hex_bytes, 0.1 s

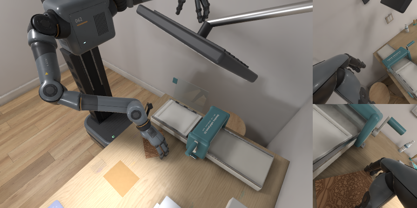R -16 771 429, -5 100 4, 77 6 -63, 96, tips 17 -13 122, 29 107 123, 6 110 124, -18 107 121. L 135 306 778, 0 100 0, -77 0 63, 96, tips 17 13 122, 29 -106 123, 6 -107 125, -18 -107 121. Camera 790, -1 74 67, 100 2 0

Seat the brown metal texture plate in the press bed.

7F775B80E8008008000008008008008008008008007F080D8008008007FF800800800800800000800800800800800800800800800800800800
